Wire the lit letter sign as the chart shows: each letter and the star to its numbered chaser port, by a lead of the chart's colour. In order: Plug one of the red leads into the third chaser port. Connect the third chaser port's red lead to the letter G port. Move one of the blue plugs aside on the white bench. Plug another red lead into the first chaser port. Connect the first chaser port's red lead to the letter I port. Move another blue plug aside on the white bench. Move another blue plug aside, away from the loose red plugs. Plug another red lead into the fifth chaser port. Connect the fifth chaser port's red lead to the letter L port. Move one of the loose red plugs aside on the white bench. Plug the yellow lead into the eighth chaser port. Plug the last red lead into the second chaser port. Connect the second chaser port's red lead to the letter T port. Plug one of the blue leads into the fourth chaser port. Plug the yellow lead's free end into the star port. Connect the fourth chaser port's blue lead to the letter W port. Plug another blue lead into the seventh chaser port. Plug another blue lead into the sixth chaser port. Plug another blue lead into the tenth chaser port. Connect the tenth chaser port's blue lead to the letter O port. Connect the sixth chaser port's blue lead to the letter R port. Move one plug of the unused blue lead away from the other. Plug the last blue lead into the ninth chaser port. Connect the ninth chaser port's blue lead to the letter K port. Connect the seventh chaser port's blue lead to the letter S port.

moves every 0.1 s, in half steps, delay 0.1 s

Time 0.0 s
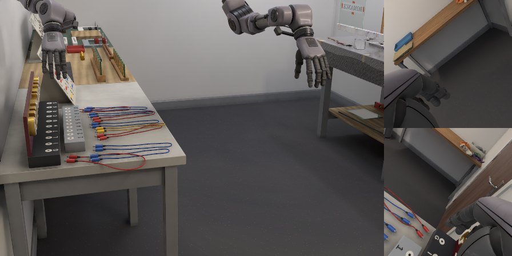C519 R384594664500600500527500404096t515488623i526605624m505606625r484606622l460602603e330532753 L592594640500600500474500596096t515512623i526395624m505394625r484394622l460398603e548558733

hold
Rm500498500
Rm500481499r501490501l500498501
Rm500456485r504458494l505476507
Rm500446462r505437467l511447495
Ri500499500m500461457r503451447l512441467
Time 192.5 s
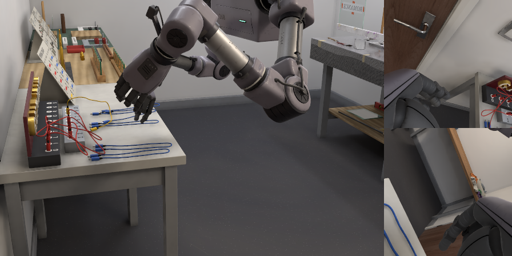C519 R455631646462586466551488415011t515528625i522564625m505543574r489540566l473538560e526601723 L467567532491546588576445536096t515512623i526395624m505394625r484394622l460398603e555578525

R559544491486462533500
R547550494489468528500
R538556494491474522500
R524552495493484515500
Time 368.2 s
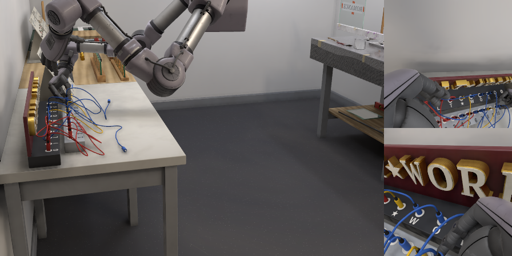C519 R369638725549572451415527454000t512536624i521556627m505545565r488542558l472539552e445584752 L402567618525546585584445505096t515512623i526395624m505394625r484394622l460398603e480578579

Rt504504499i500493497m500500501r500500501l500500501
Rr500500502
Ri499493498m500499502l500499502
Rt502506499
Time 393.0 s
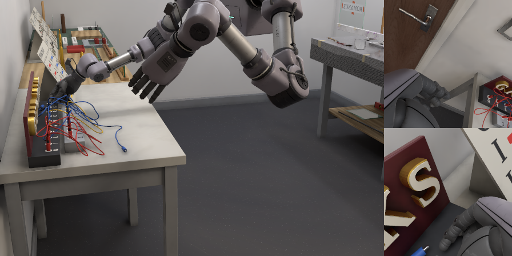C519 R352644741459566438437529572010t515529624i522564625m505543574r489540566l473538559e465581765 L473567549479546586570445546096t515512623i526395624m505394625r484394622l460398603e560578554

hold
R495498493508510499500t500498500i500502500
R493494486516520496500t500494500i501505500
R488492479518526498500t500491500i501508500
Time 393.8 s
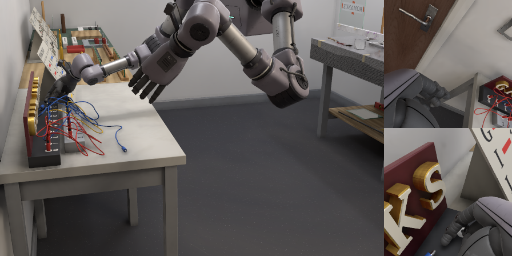C519 R348642737450576459456518588023t515520624i523573625m505544575r489540566l473538559e463589753 L473567549479546586570445546096t515512623i526395624m505394625r484394622l460398603e560578554

R480514480512514498500
R486522486506508498500
R493520492502504499500
R497512499
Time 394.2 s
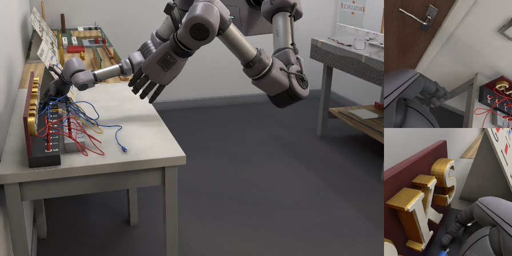C519 R344644734447580471465511593023t515520624i523573625m505544575r489540566l473538559e458593740 L473567549479546586570445546096t515512623i526395624m505394625r484394622l460398603e560578554

hold
hold
R500502500
Rt500502500i500500501
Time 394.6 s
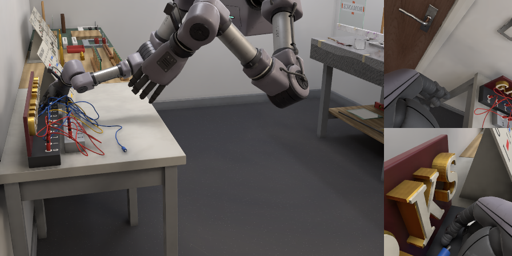C519 R344646733447580472467511594023t515520624i523572625m505544575r489540566l473538559e458593738 L473567549479546586570445546096t515512623i526395624m505394625r484394622l460398603e560578554

R500504500t500506500i500496500
R502504499500500500500
Rt500504500i500495500
R501504497t500504500
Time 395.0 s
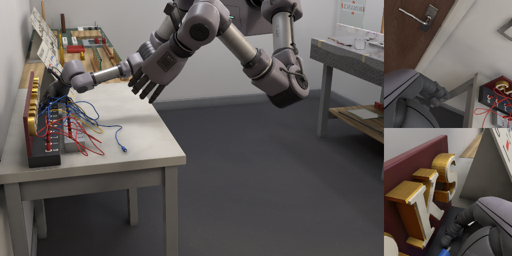C519 R344646734447580472467510594017t515525624i523570625m505544575r489540566l473538559e458593738 L473567549479546586570445546096t515512623i526395624m505394625r484394622l460398603e560578554

Ri500496500
Rt500504500i500495500
Rt500504500i500495500
Rt500503499i500496499m500500499r500500499
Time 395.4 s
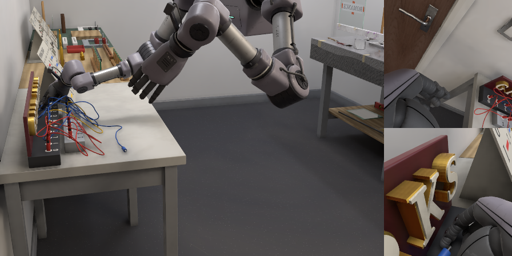C519 R344646733446580472467510594014t515527624i522568626m505544575r489540566l473538559e458594738 L473567549479546586570445546096t515512623i526395624m505394625r484394622l460398603e560578554

Rt500505498i500494498m500500497r500500497l500500498
hold
Rt500507499i499493499m500500497r500500497l500500497
Rm500500497r500500497
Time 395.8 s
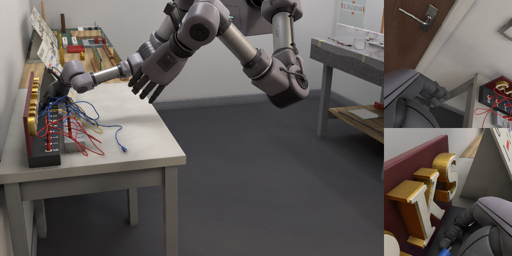C519 R344646733446580472467510594012t515527624i522566625m505544572r489540564l473538558e458594738 L473567549479546586570445546096t515512623i526395624m505394625r484394622l460398603e560578554

hold
Rm500500497r500501498l500501498
R503504501
R505502507501492497500
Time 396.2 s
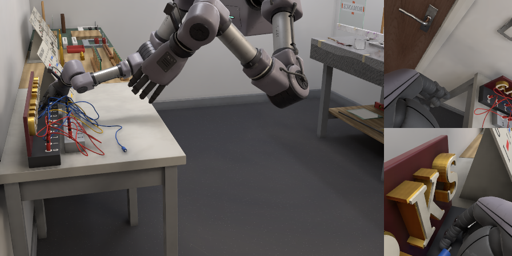C519 R344646733446580472467510594012t515528625i522566626m505544568r489541560l473538555e458594738 L473567549479546586570445546096t515512623i526395624m505394625r484394622l460398603e560578554

R508498516503484497500
R511496524505476496500t500508498i499493498m500500499r500501499l500500499
R511496524505474496500
R509496520505472496500t500501500i500499500
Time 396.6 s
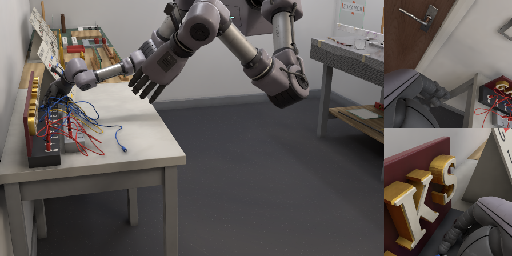C519 R346646737452582468455509589002t515535623i522559624m505544567r488542559l473539554e459592744 L473567549479546586570445546096t515512623i526395624m505394625r484394622l460398603e560578554

R511498517505472496500m500500501r500499500l500500501
R511498517504472494500t500497501i500501501m500500508r500498507l500499506
R510500516504470494500t500501501i500498501
R509498514505470496500
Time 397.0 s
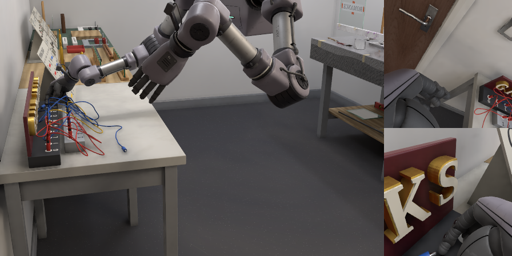C519 R348645740462584462439508578002t515534624i522559625m505543572r489540563l473538557e461588753 L473567549479546586570445546096t515512623i526395624m505394625r484394622l460398603e560578554

R510498511505470496500t500503500i500496500
R510500511505472496500t500504500i500495500
R508500510505476496500i500495500
R504500505503486497500t500503501i500495500
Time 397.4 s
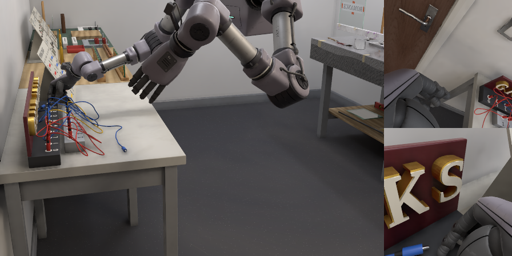C519 R350646742473587459424507565000t515538624i521554626m505544574r489540566l473538559e462584760 L473567549479546586570445546096t515512623i526395624m505394625r484394622l460398603e560578554

Rt500503500
Rt500504500
Rt500505498i499494498m500500499r500500499
R500498500497502499500t500506498i499492497m500500498r500500498l500500499
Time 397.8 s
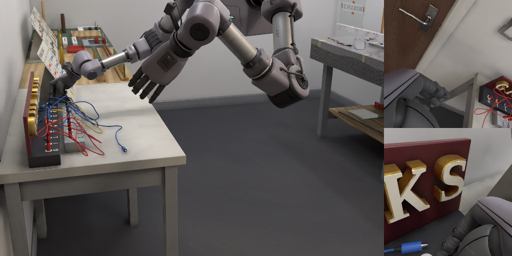C519 R351645743476587458421507561000t515540625i521551626m505544574r489540566l473538559e462582761 L473567549479546586570445546096t515512623i526395624m505394625r484394622l460398603e560578554

R501492497493512498500t500502499i500497499r500500499
R499482492486524497500t500497500i500506501m500499500
R498482484482532496500t501493500i501510500m500500501r500500501l500500501
R495486476480538497500i501509500
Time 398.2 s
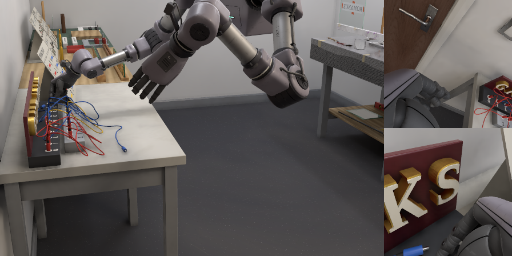C519 R351643742472585455429513569000t515539624i521553626m505543573r489540565l473538559e462582762 L473567549479546586570445546096t515512623i526395624m505394625r484394622l460398603e560578554

R495492470479538495500t500495500m500500501r500500501
R492496467479538495500
R489498466481536494500
R489500466483532495500
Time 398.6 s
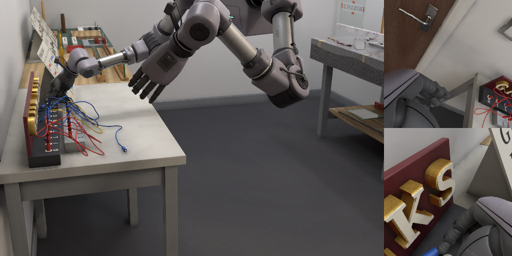C519 R349641735462579452451527583004t515533624i522560626m505543574r489540566l473538560e460585757 L473567549479546586570445546096t515512623i526395624m505394625r484394622l460398603e560578554

R485500465486526497500
R481502466489522498500
R475504473493512498500
R476508481
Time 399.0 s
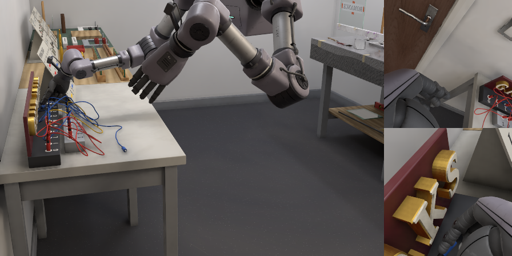C519 R345641728455575452467536587004t515533624i522560626m505543574r489540566l473538560e457589747 L473567549479546586570445546096t515512623i526395624m505394625r484394622l460398603e560578554

R483514489
R492518495
R497518497
R498512501
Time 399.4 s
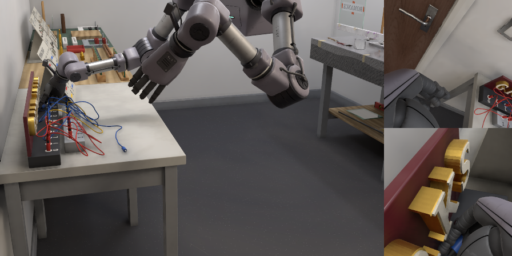C519 R342644726455575452467537587004t515533624i522560626m505543574r489540566l473538560e454590740 L473567549479546586570445546096t515512623i526395624m505394625r484394622l460398603e560578554

R503506503
R510504505
R516502509i500501500
R521502511i500501500
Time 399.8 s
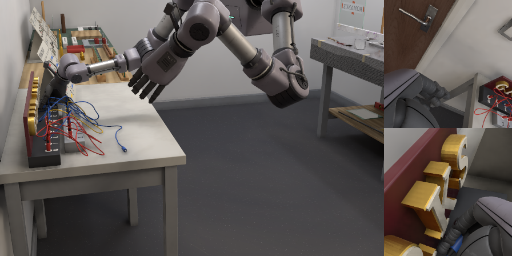C519 R343645727455575452467536587004t515533624i522560626m505543574r489540566l473538560e454591740 L473567549479546586570445546096t515512623i526395624m505394625r484394622l460398603e560578554

R523500511
R522500509
R521502509i500501500
R518502508i500501500
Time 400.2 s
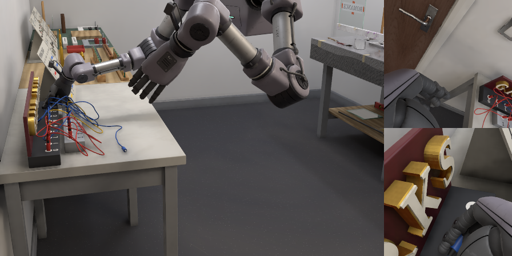C519 R348645729455575452467536587004t515533624i522560625m505543574r489540566l473538560e458590745 L473567549479546586570445546096t515512623i526395624m505394625r484394622l460398603e560578554

R511500507
hold
hold
hold
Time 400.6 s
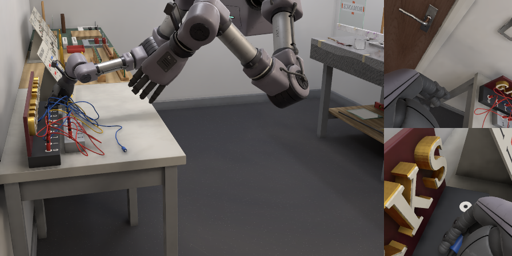C519 R350645730455575452467536587004t515533624i522560625m505543574r489540566l473538560e460590749 L473567549479546586570445546096t515512623i526395624m505394625r484394622l460398603e560578554

hold
R501486504506496500500t500497500i500505501
R502472510515490499500t500494500i501509500
R504468516525482497500t500494500i501506500
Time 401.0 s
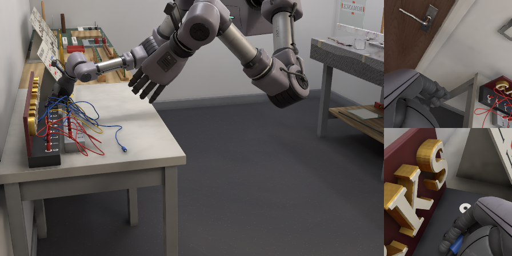C519 R350644730455576452467535587006t515532624i522562626m505543574r489540566l473538560e460590749 L473567549479546586570445546096t515512623i526395624m505394625r484394622l460398603e560578554

R505472519530474495500i500502500
R508480523538468494500
R509484524545464494500
R509488518549460495500
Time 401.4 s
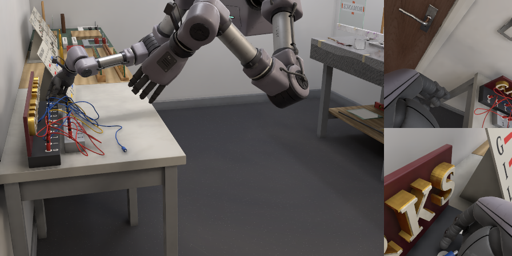C519 R352639735466588466450514585014t515526624i522567626m505543574r489540566l473538560e460587753 L473567549479546586570445546096t515512623i526395624m505394625r484394622l460398603e560578554

R507492514551458494500
R507496508551460494500
R506498504551462494500
R504498500549460495500
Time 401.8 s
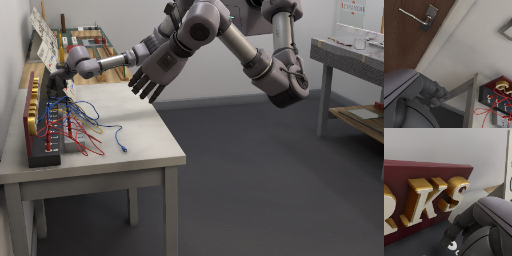C519 R354637739477597492427488567014t515526624i522567626m505543574r489540566l473538560e461588753 L473567549479546586570445546096t515512623i526395624m505394625r484394622l460398603e560578554

R504500499549460495500
R503500497551460494500
R502502493551460494500
R501504491549460495500
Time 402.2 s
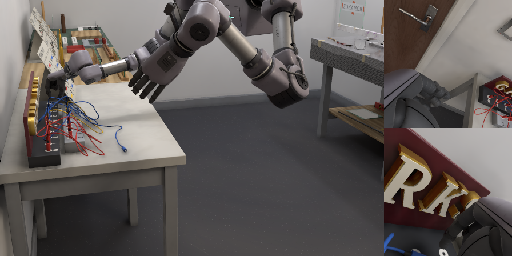C519 R355637740480595522410473535014t515526624i522567626m505543574r489540566l473538560e463591750 L473567549479546586570445546096t515512623i526395624m505394625r484394622l460398603e560578554

R503506490547462494500
R505508490545464494500
R505510490541468496500
R503510490535472496500
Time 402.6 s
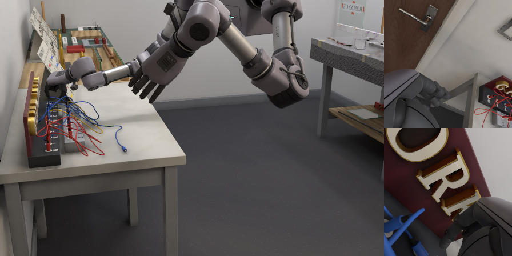C519 R355638739474585547404471500014t515526624i522567626m505543574r489540566l473538560e466594746 L473567549479546586570445546096t515512623i526395624m505394625r484394622l460398603e560578554

R503510490528476496500
R503510490523482498500
R502508493516486498500
R500504496508492499500
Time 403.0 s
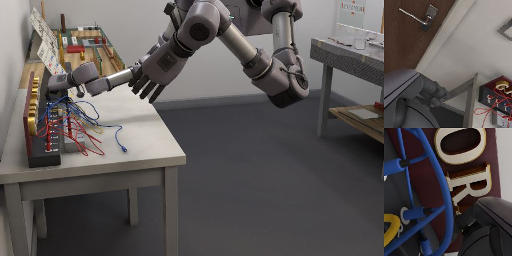C519 R355640737468575558405475479014t515526624i522567626m505543574r489540566l473538560e468596744 L473567549479546586570445546096t515512623i526395624m505394625r484394622l460398603e560578554

hold
hold
hold
R495504504489490493500t500499500i500501500
R488510507481482488500
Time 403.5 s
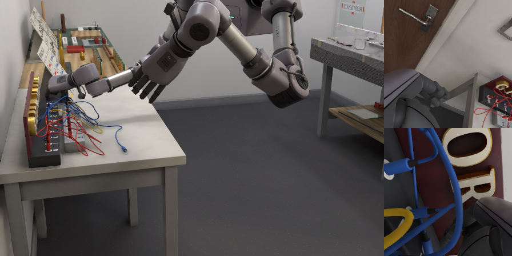C519 R355640737467573559406476476014t515526624i522567626m505543574r489540566l473538560e469596744 L473567549479546586570445546096t515512623i526395624m505394625r484394622l460398603e560578554

R485510506t500499500
R487512499495496498500
R491516493
R490516497
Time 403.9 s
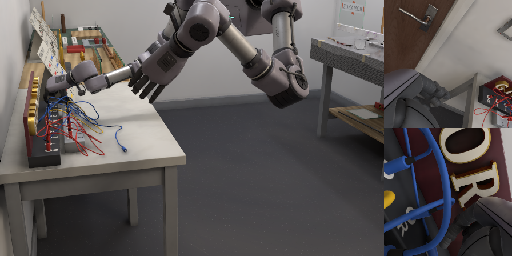C519 R353642738466580550407479471015t515525624i522568626m505543574r489540566l473538560e467594747 L473567549479546586570445546096t515512623i526395624m505394625r484394622l460398603e560578554

R494514500
R497512497
R499514498
R501514502
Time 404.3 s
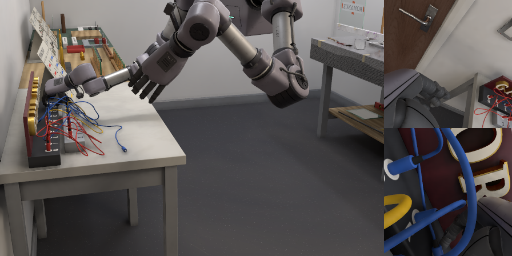C519 R351645736466580550407479471016t513525624i522568626m505543574r489540566l473538560e466595744 L473567549479546586570445546096t515512623i526395624m505394625r484394622l460398603e560578554

R503514503t505500501
Rt506500501
Rt507500501
Rt508500501
Rt507502501i500497500
R502512506t505505501i500494500
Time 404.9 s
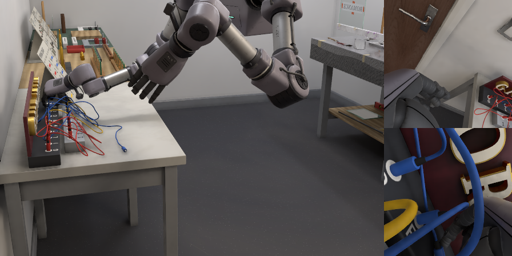C519 R351645736466580550407479470016t511525624i522568626m505543574r489540566l473538560e466595744 L473567549479546586570445546096t515512623i526395624m505394625r484394622l460398603e560578554

R503512508t504505500i499494500
R503514509498500501500t504507500i499494500
Rt504507500i499494500
R501512508i499493500
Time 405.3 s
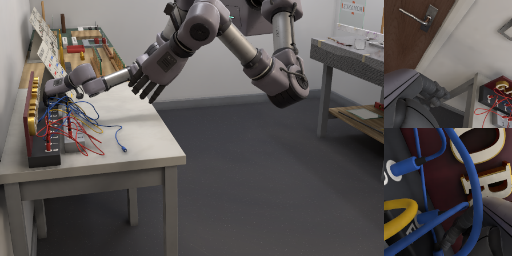C519 R351645736467580550407480470011t511526624i522562626m505543574r489540566l473538560e466595744 L473567549479546586570445546096t515512623i526395624m505394625r484394622l460398603e560578554

Rt505507500i500498500
Rt505505499i500496498
Rt505510498i499492497m500500499r500500499l500500499
Rt505514497i499488496m500500497r500500497l500500497
